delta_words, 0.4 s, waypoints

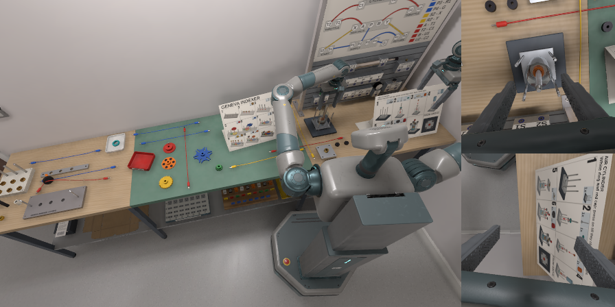R 900 846 880, 0 100 0, -2 0 100, 128. L 490 1008 1019, 0 100 -1, -98 0 -18, 78. Base. Camera 1192, -7 82 57, 100 8 0

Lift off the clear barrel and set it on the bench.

R right 0 L down 72 away 2 tipaway 1 B500500500
